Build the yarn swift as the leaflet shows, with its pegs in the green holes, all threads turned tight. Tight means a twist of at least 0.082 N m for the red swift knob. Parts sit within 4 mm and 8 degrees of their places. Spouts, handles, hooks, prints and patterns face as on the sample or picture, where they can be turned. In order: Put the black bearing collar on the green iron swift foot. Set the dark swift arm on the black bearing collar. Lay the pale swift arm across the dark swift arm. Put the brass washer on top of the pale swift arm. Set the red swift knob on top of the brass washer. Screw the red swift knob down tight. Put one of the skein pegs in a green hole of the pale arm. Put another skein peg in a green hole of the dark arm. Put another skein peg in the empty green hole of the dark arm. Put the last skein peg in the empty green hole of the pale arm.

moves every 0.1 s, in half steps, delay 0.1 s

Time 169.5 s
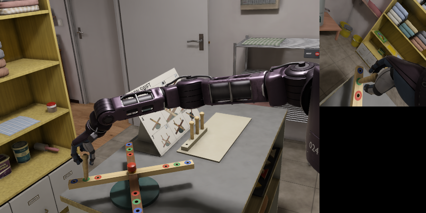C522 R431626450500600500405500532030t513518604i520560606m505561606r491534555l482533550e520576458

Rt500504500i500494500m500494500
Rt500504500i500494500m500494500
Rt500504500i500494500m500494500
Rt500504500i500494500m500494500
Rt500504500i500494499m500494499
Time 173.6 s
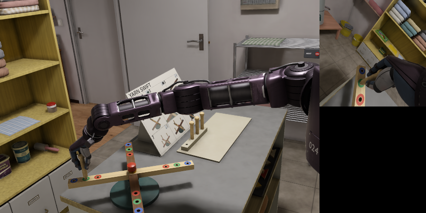C522 R429630450500600500405500531008t513527604i520546606m505548606r492535547l482535543e517578452

hold
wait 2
Rt500507498i499497499m500496498
Rt500499500i500499500m500499500
Rt500498500i500502500m500502500
Rt500496500i500504500m500504500
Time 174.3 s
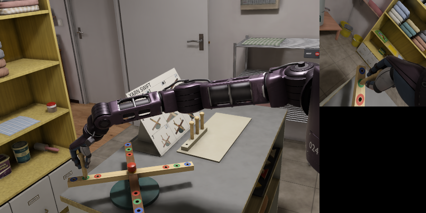C522 R429629450500600500405500532010t513525604i520547606m505548606r492535547l482535543e518578453

Rt500490500i501514499m500513499r500500501l500500501
Rt500489500i499515499m500514499r500499505l501498502
Rt500495500i499510499m500509499r500499504l500499504
Ri499503500m500503500l500499503
Rt500502500r500500502
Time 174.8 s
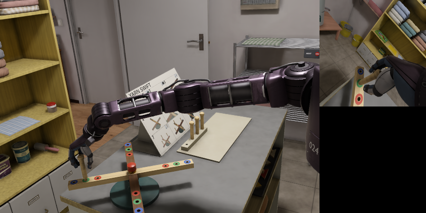C522 R429629450500600500405500531034t513516604i520562605m505562605r492534551l482533546e518578453

Rl500500501
Rr500500502l500500501
Rl500500501
Rr500500502l500500501
Rr500500503l501500503
hold
R502496498l500500501
R502490498
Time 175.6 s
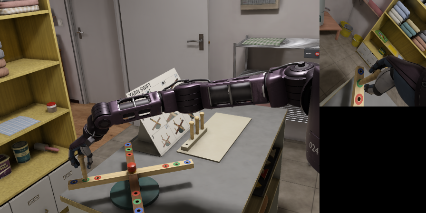C522 R429629450500600500405500531032t513517604i520561605m505562605r492534555l482533550e518578453

R502484498
R500482498
R500484498l501500501
hold
R502494498
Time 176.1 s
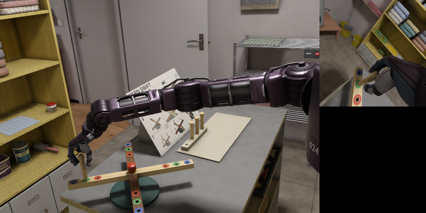C522 R428626450500600500405500531032t513517604i520561605m505562605r492534556l482533550e518577453

hold
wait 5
R503498497t500504500i500495500m500495500
hold
Rt500504500m500495500
Rt500504500i500495500m500495500
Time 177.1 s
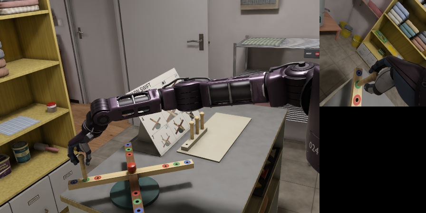C522 R428626450500600500405500531026t513520604i520558605m505558605r492534556l483533550e518576453

Rm500495500
Rt500503500i500495500m500495500
Rt500503500i500495500m500495500
Rt500504500i500495500m500495500
Rt500504500i500495500m500495500
